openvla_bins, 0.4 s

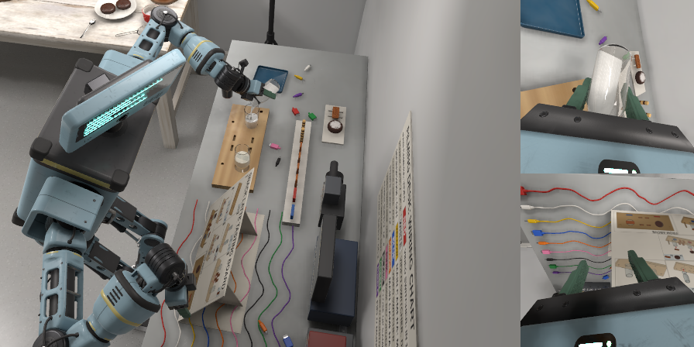R -194 327 1315, 11 59 80, -11 -79 60, 72. L 24 -296 1924, 68 19 71, 70 14 -70, 56. Base. Camera 1492, 2 -59 -80

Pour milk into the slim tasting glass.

128 128 128 128 128 128 167 128 128 128 128 128 128 108 128 128 128
